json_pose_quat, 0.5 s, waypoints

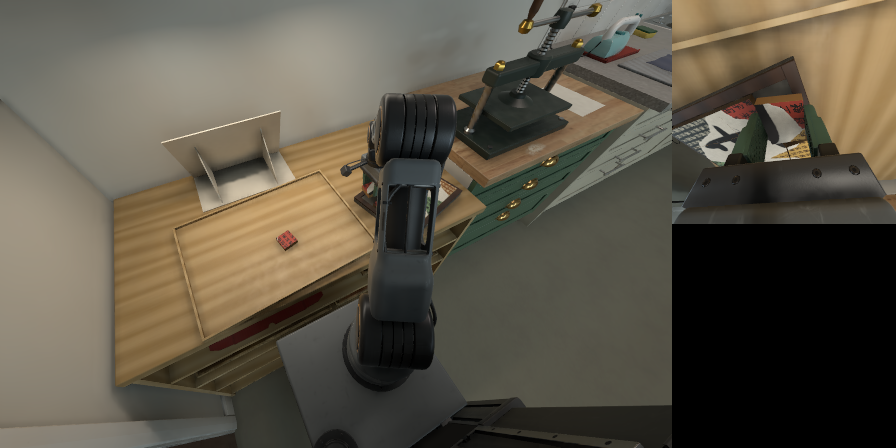R 473 -245 65, 0 1 -100, 100 6 0, 46. Base. Head -27 54. Camera 5 133 666, 52 -27 -81, -46 -89 0
{"arm": {"position": [0.473, -0.245, 0.065], "rotation": [0.002, -0.687, -0.727, -0.002], "gripper": 0.046}, "base": [0.000, 0.000, 0.000], "head": [-0.476, 0.943]}

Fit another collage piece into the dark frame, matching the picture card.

{"arm": {"position": [0.480, -0.285, 0.055], "rotation": [-0.002, -0.593, -0.805, 0.001], "gripper": 0.043}}
